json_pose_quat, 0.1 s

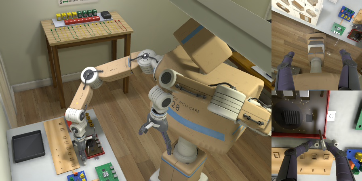R 351 -436 838, 0 0 -100, 41 91 0, 22, tips 0 -19 145, 0 19 146. L 284 -21 1233, 0 0 -100, 0 -100 0, 126, tips 0 75 146, 0 -74 147. Base. Camera 925 390 2095, -60 -50 -62, -66 75 5
{"right": {"position": [0.351, -0.436, 0.838], "rotation": [0.001, 0.210, 0.978, -0.001], "gripper": 0.022, "thumb": [0.000, -0.019, 0.145], "index": [0.000, 0.019, 0.146]}, "left": {"position": [0.284, -0.021, 1.233], "rotation": [0.001, -1.000, 0.000, 0.001], "gripper": 0.126, "thumb": [0.000, 0.075, 0.146], "index": [0.000, -0.074, 0.147]}, "base": [0.000, 0.000, 0.000]}

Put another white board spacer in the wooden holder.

{"right": {"position": [0.351, -0.436, 0.841], "gripper": 0.024, "thumb": [0.000, -0.020, 0.145], "index": [0.000, 0.020, 0.146]}}
